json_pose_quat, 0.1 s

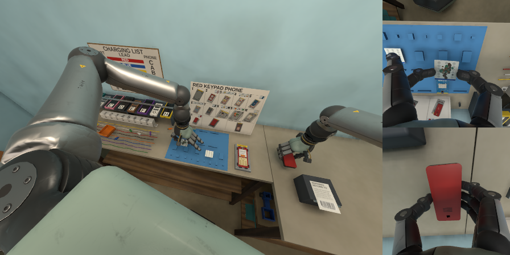R 648 -281 63, 1 0 -100, -24 97 0, 50, tips 0 -34 144, 23 33 146, 0 33 146, -23 34 146. L 461 251 82, 0 0 -100, -19 98 0, 38, tips 0 28 129, 23 -94 137, 0 -27 131, -23 -97 134. Base. Head 27 50. Camera 131 40 686, 57 29 -77, 45 -89 0
{"right": {"position": [0.648, -0.281, 0.063], "rotation": [0.004, -0.123, 0.992, -0.001], "gripper": 0.050, "thumb": [0.000, -0.034, 0.144], "index": [0.023, 0.033, 0.146], "middle": [0.000, 0.033, 0.146], "ring": [-0.023, 0.034, 0.146]}, "left": {"position": [0.461, 0.251, 0.082], "rotation": [0.002, -0.094, 0.996, 0.000], "gripper": 0.038, "thumb": [0.000, 0.028, 0.129], "index": [0.023, -0.094, 0.137], "middle": [0.000, -0.027, 0.131], "ring": [-0.023, -0.097, 0.134]}, "base": [0.000, 0.000, 0.000], "head": [0.466, 0.873]}

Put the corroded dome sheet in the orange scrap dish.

{"right": {"gripper": 0.035, "thumb": [0.000, -0.003, 0.134], "index": [0.023, 0.015, 0.142], "middle": [0.000, 0.015, 0.142], "ring": [-0.023, 0.015, 0.142]}, "left": {"position": [0.450, 0.304, 0.081], "rotation": [0.000, -0.088, 0.996, 0.002], "gripper": 0.034, "thumb": [0.000, 0.027, 0.128], "index": [0.023, -0.098, 0.133], "middle": [0.000, -0.025, 0.130], "ring": [-0.023, -0.099, 0.133]}, "head": [0.465, 0.872]}
